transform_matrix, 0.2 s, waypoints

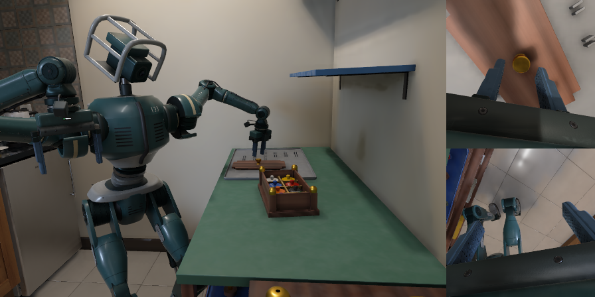R 372 -273 270, 0 0 -100, 0 -100 0, 110. L 44 634 75, -17 0 -98, -2 100 0, 44. Base. Camera 1141 -403 443, -78 58 -22, 60 79 -5
right matrix: 1.000 -0.001 0.000 0.372 -0.001 -1.000 0.001 -0.273 0.000 -0.001 -1.000 0.270; gripper: 0.110
left matrix: -0.985 -0.022 -0.174 0.044 -0.022 1.000 -0.003 0.634 0.174 0.001 -0.985 0.075; gripper: 0.044
base: 0.000 0.000 0.000

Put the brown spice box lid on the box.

right matrix: 1.000 -0.001 0.000 0.372 -0.001 -1.000 0.001 -0.272 0.000 -0.001 -1.000 0.270
left matrix: -0.984 -0.020 -0.174 0.042 -0.020 1.000 0.001 0.636 0.174 0.004 -0.985 0.075; gripper: 0.043
base: 0.000 0.000 -0.001
